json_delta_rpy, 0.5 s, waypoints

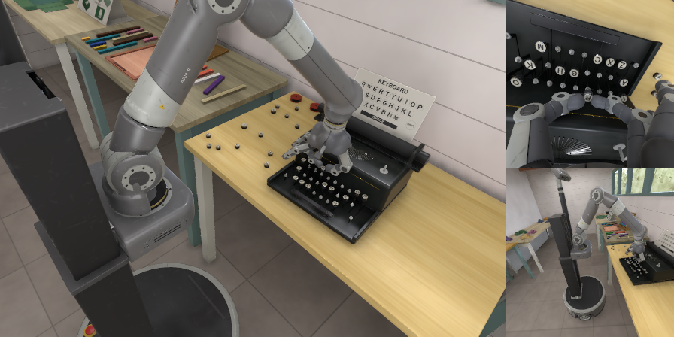R 568 -169 100, 12 8 -99, -25 97 5, 9, tips 0 -20 158, 30 115 164, 0 12 160, -30 115 164. Base. Camera -136 -576 784, 52 53 -67, 74 -67 5

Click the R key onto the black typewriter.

{"arm": {"position": {"x": 2.8, "y": 1.5, "z": -10.5}, "rotation": {"roll": 0.0, "pitch": 0.0, "yaw": 2.9}, "grip": 0.04, "thumb": {"thumb_x": 0.0, "thumb_y": 2.0, "thumb_z": -0.9}, "index": {"index_x": 0.0, "index_y": 0.1, "index_z": -0.1}, "middle": {"middle_x": 0.0, "middle_y": -1.4, "middle_z": -0.8}, "ring": {"ring_x": 0.0, "ring_y": 0.9, "ring_z": -0.4}}}
